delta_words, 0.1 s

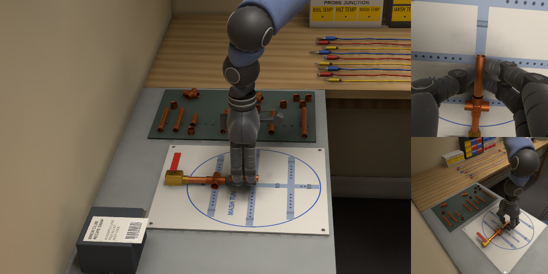R 48 876 1277, 2 100 0, -11 0 -99, 9, tips 0 -16 176, 15 16 177, -15 15 178. Base. Camera 913, -3 52 85, 100 5 0

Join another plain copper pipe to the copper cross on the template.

R down 4 away 1 tipaway 0 close 9t500516493i500488496m500486495 B500500500
